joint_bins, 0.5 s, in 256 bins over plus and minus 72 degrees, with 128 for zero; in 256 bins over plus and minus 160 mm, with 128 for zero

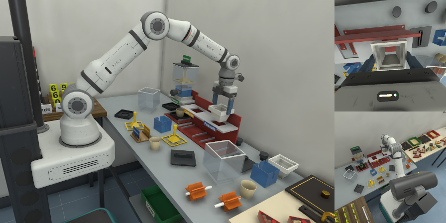R joints 17 40 76 0 64 -14, 666 -189 209, 0 0 -100, -6 -100 0, 85. Torso joints 454. Base. Camera -147 -845 585, 56 74 -38, 82 -57 7

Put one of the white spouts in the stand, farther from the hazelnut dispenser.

128 132 131 128 121 128 175 128 128 128 128
